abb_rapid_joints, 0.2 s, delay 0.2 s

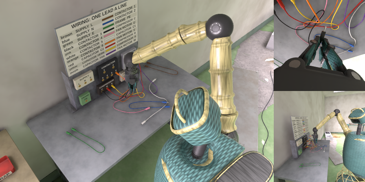R joints 154 16 25 114 -33 -52 74, 652 -125 144, 3 -2 -100, -57 -82 0, 10. Torso joints 457. Base. Camera -189 483 1193, 55 -42 -72, -61 -79 0
MoveAbsJ [154.2,15.8,25.1,113.6,-33.4,-51.8,73.8], vmax, fine, tool0;
g_MoveTo 10.4;
Set_torso [457.3];
Set_base [0.0,0.0,0.0];

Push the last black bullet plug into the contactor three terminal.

MoveAbsJ [146.1,16.6,38.1,104.0,-38.4,-60.0,46.7], vmax, fine, tool0;
g_MoveTo 0.0;
Set_torso [458.4];
